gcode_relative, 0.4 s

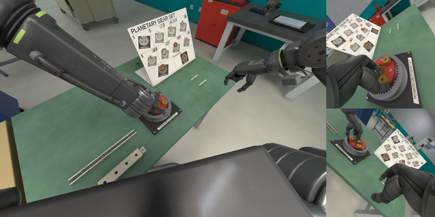R 351 -341 182, 1 0 -100, 82 58 1, 25, tips 12 13 105, 12 66 106, 5 36 62, -9 33 55, -18 33 50. L 382 -41 84, 0 -1 -100, -91 40 0, 16, tips 13 -17 105, 13 -55 105, 6 -36 61, -9 -34 54, -18 -33 49. Base. Head -13 57. Camera 120 -18 482, 53 -12 -84, -22 -98 0

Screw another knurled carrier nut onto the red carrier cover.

T1 G91 G1 X0.7 Y0.1 Z-0.2 A0.0 B0.0 C0.0 S25.1
T2 G91 G1 X-0.9 Y2.2 Z0.0 A0.4 B-0.2 C13.6 S0.0
T2 M100 (thumb) 1.1 -3.4 -0.8
T2 M100 (index) 0.9 4.7 -1.5
T2 M100 (middle) 0.0 0.1 -1.2
T2 M100 (ring) 0.3 0.3 -1.2
